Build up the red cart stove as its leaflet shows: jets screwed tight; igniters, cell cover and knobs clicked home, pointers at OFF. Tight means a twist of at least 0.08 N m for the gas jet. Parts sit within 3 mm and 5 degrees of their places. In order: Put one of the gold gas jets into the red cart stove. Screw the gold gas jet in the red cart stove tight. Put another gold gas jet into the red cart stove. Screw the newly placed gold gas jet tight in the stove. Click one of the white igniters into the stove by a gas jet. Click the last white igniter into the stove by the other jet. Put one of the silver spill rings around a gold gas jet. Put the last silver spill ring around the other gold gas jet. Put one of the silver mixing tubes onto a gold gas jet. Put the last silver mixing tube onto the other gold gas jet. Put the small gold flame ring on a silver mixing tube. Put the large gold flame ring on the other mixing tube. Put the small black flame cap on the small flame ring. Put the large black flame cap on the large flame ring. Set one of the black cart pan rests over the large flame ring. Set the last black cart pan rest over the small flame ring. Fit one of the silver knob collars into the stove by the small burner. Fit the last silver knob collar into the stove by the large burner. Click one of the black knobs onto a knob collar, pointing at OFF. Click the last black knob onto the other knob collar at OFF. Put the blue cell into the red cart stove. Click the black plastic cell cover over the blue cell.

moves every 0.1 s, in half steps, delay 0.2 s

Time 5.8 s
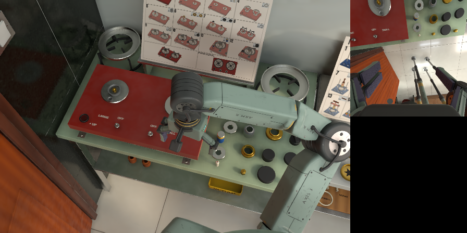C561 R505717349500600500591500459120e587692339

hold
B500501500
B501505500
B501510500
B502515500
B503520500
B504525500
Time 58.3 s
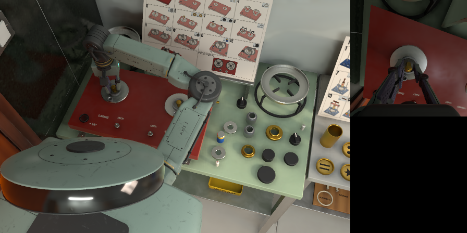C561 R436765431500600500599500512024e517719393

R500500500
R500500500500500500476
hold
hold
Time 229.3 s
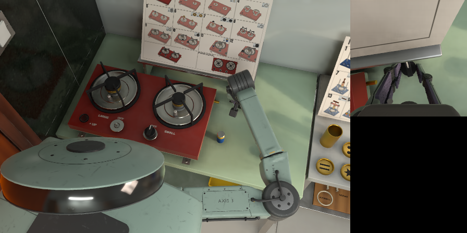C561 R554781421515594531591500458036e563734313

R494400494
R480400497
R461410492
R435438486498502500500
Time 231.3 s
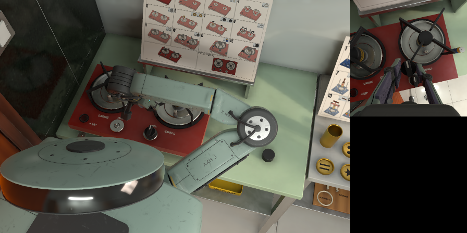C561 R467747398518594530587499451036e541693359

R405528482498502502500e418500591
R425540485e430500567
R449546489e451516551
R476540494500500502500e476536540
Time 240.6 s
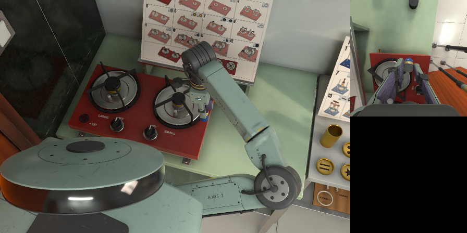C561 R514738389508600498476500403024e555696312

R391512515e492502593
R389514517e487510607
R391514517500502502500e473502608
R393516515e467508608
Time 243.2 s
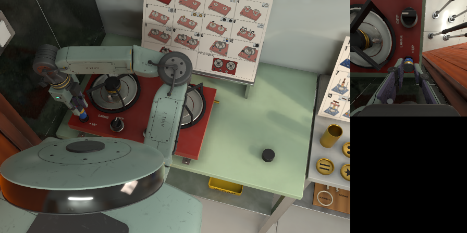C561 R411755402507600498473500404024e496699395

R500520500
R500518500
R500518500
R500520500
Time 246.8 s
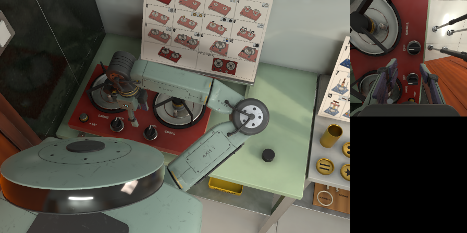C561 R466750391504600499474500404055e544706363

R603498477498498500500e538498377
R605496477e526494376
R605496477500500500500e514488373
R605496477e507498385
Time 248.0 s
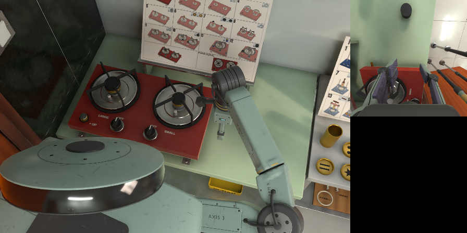C561 R537748377500600499475500403055e555705290

R603506477
R603514477500500500500e495508480
R595528480e493498482
R585546483e497508486
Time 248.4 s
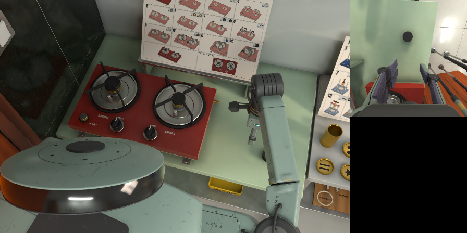C561 R560749372499600500476499403055e553707284

R554572491
R524592496
R504590502
R498572502
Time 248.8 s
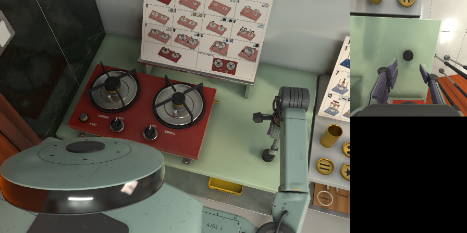C561 R573761369499600499476499403055e553710282

R496550502
R500530502502500500500
R500514500
hold
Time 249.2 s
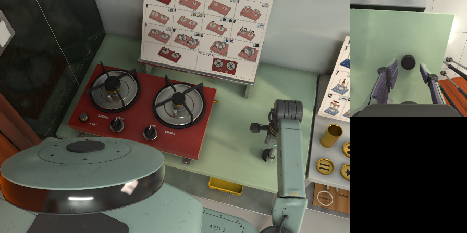C561 R573775369500600499476500403055e555717281

R498500500
hold
hold
hold
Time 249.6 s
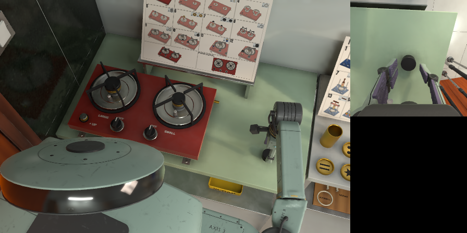C561 R573776369500600500476500403055e555719281

R500510500
R500520500
R500526502
R500526502
R500522500
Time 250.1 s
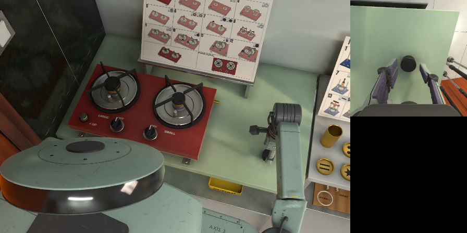C561 R573779369500600500476500403055e555720280

R500516500
R500508500
hold
hold
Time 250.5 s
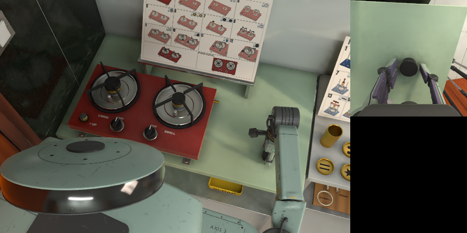C561 R573783369500600500476500403055e555722281

R500500500500500500460
R500500500500500500460
R500500500500500500460
R500500500500500500460
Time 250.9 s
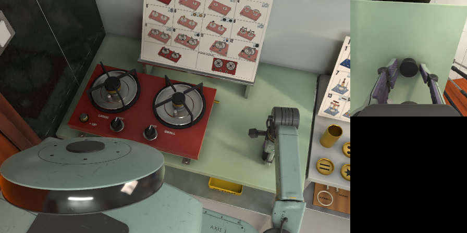C561 R573784369500600500476500403052e555722281

R500500500500500500460
hold
hold
hold
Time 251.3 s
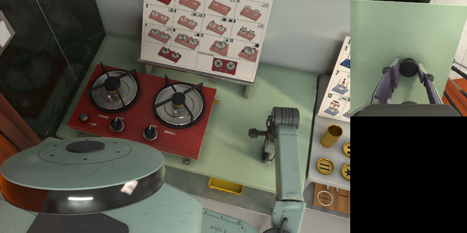C561 R573784369500600500476500403040e555722281

R500486500
R500470500
R500446500
R502424500
R500404500
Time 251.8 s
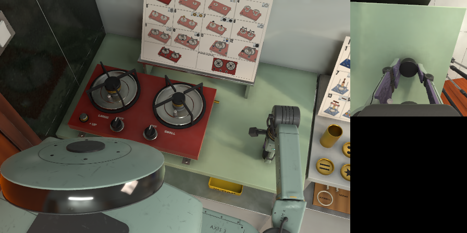C561 R572780369500600500476500403040e555720281

R496398500
R480402505498496500500
R456416509498492500500
R429440517500490500500
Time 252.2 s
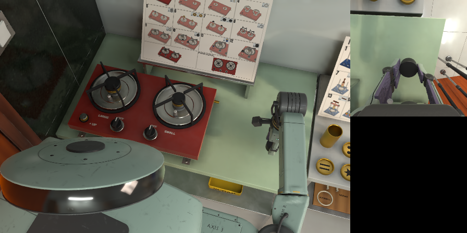C561 R572759369500600500476500403040e553709282

R407466520500486500500
R397486523498484502500
R395496523498484502500
R393502523500484502500
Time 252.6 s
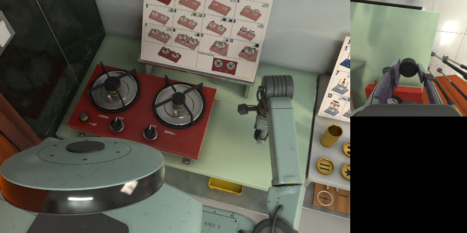C561 R558747372501600500483500401040e552703284

R393504523500484502500
R393506525500484502500
R395506525500484502500e505478548
R393506523500484502500e506480556
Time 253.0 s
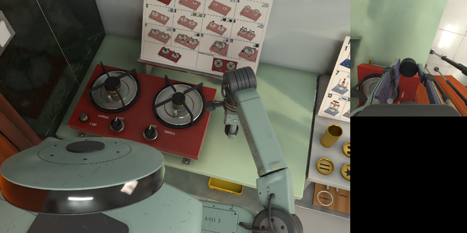C561 R532747378501600499497499400040e553699292

R393506523500486502500e519506573
R395506523500486502500e517508585
R395506525500484502500e508494588
R391506525500484502500e505504606
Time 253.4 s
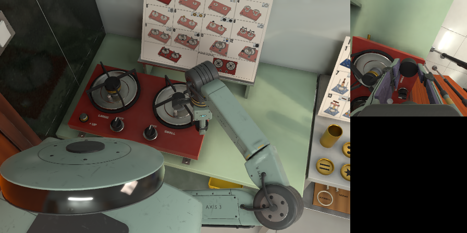C561 R509748382501600499508499400040e555697308

R393506523500484502500e497508612
R395506523500484502500e492516621
R393504523502484502500e478504620
R395506525502484502500e465504618
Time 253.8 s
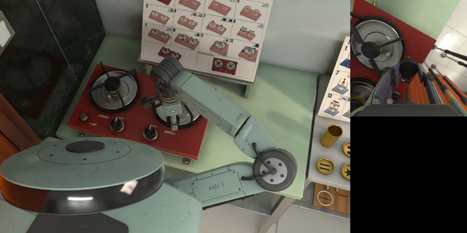C561 R489749386501600499519499402040e555697325

R393506523500484502500e454508625
R393506523500484502500e443504618
R395504525500484502500e435514616
R395504525500484502500e427512607
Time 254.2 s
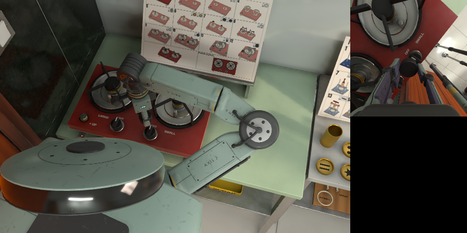C561 R463751392501600499532499405040e543698359

R395506525500484502500e420498591
R393506523502484502500e413488578
R393506523502484502500e409510580
R395512525502486502500e407530580
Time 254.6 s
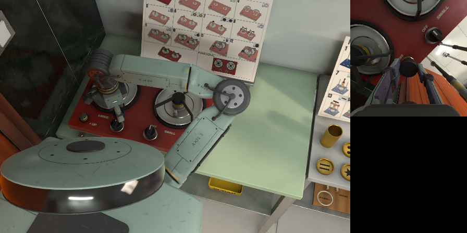C561 R443751396500600499542499409040e531698375

R403516522502486502500e410524564
R415522517502486500500
R433526514502490502500
R459526511500494502500
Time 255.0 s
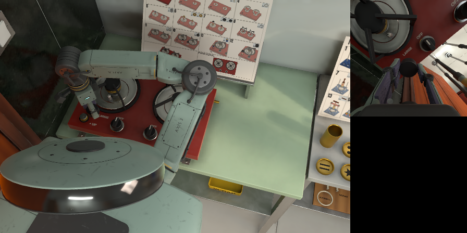C561 R421754400500600499552499414040e510702391

R486522505
R498512502
hold
hold
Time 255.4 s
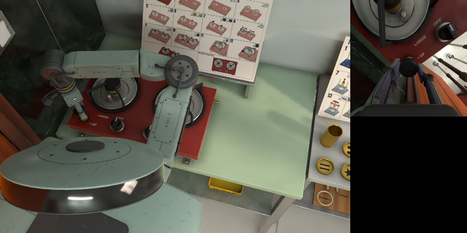C561 R411759402500600499556499417040e500704396

hold
hold
R500512500
R500524500
R500524500
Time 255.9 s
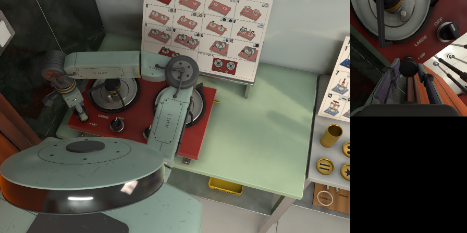C561 R411760402500600500556500417040e501704396

R500520500
R500520500
R500522500
R500520500
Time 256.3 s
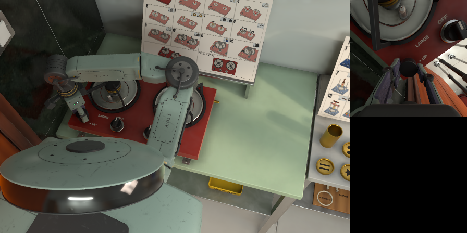C561 R411765402500600500556500417040e501706397

R500518500
R500518500
R500524500
hold
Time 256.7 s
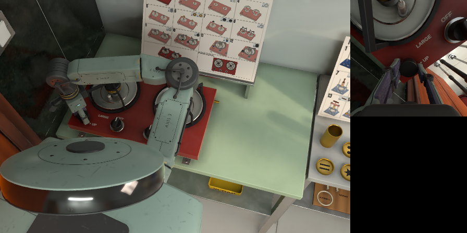C561 R411768402500600500556500417040e501708397

hold
R500522502
hold
R500518502
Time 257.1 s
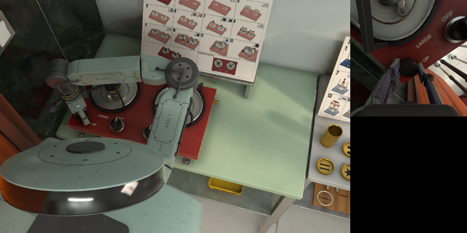C561 R411768402500600500556500417041e501708397

R500506502
R500496502
R500494502
hold
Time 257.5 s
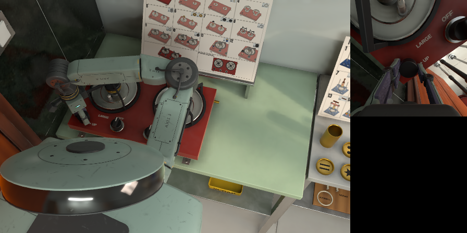C561 R411769402500600500556500417040e501708397

R500492502
hold
R500494502
R500496502
R500500502500500500510
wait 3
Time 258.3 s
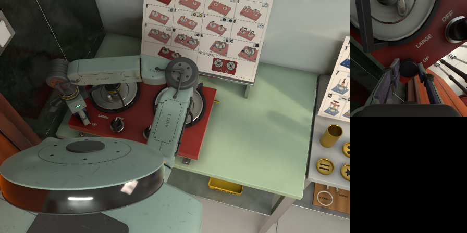C561 R411769402500600500556500417043e501708397

hold
hold
R500488500
R502470498
R504446496
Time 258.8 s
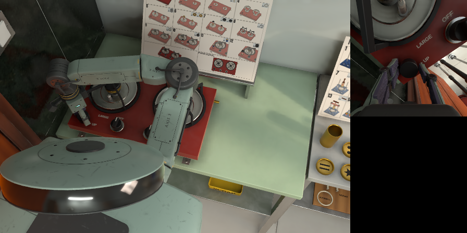C561 R411769402500600500556500417050e501708397

R505428490500500500520
R514426471
R525432454
R529448450
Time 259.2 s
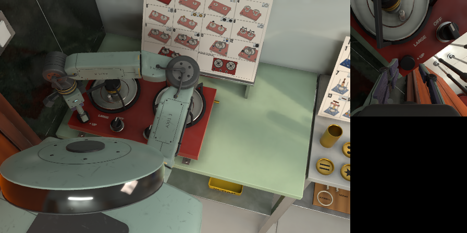C561 R411758401500600500556500417051e502703395

R525462452
R518476465
R513486479
R505496492
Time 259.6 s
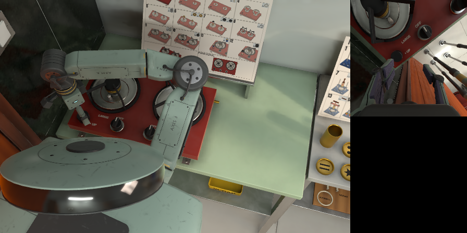C561 R417745390500600500556501417070e507696390

R502500498
hold
hold
hold
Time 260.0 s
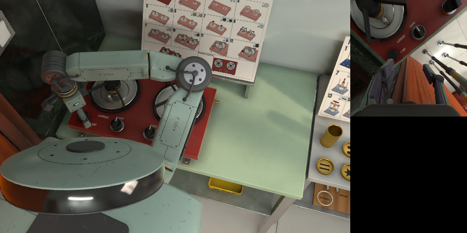C561 R419744389500600500556500417070e508696390

hold
hold
hold
hold
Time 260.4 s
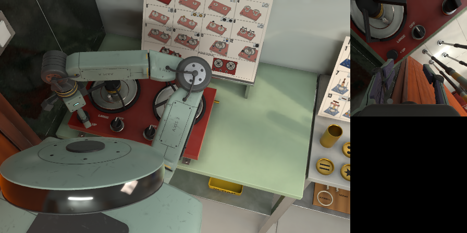C561 R419744389500600500556500417070e508696390

hold
hold
